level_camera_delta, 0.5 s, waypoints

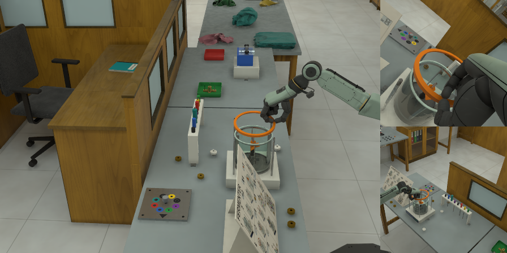R 316 900 1622, -5 100 1, -99 -5 9, 0, tips 22 45 129, 25 66 130, 8 54 76, -14 51 67. Base. Camera 1151, -1 49 87, 100 3 0

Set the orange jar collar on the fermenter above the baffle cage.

R497517501484500493501t504514492i503487492m500499501r500500500 B500500500
